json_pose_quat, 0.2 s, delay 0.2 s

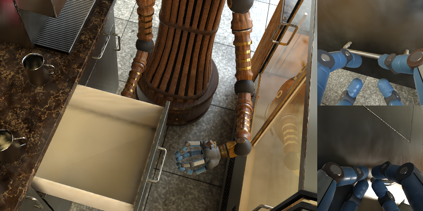R 767 -368 523, 75 -54 -39, 65 48 59, 14, tips 0 -17 179, 17 0 178, 0 17 179, -17 0 178. L 864 158 840, 41 -88 -24, -64 -46 61, 44, tips 0 32 179, 32 0 179, 0 -32 179, -32 0 179. Camera 1448 121 2325, -49 -8 -87, -26 96 6
{"right": {"position": [0.767, -0.368, 0.523], "rotation": [0.554, 0.510, 0.658, 0.016], "gripper": 0.014, "thumb": [0.000, -0.017, 0.179], "index": [0.017, 0.000, 0.178], "middle": [0.000, 0.017, 0.179], "ring": [-0.017, 0.000, 0.178]}, "left": {"position": [0.864, 0.158, 0.840], "rotation": [0.486, 0.766, -0.179, 0.381], "gripper": 0.044, "thumb": [0.000, 0.032, 0.179], "index": [0.032, 0.000, 0.179], "middle": [0.000, -0.032, 0.179], "ring": [-0.032, 0.000, 0.179]}}

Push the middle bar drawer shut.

{"right": {"position": [0.767, -0.374, 0.523], "rotation": [0.554, 0.509, 0.658, 0.015], "ring": [-0.022, -0.001, 0.180]}}
